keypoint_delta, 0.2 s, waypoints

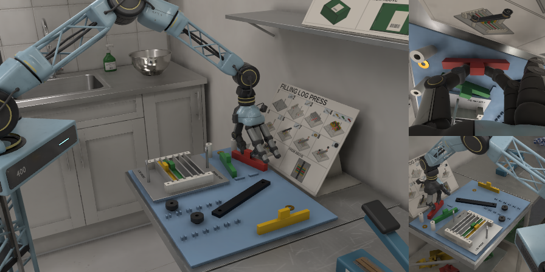R 133 624 1393, 3 100 -4, 63 -4 -78, 26, tips 0 -25 175, 30 113 167, 0 24 177, -30 115 165. Camera 1489, -2 37 93, 100 4 0

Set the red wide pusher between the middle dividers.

R500494500510500489491501512t500517494i500497502m500475490r500495504
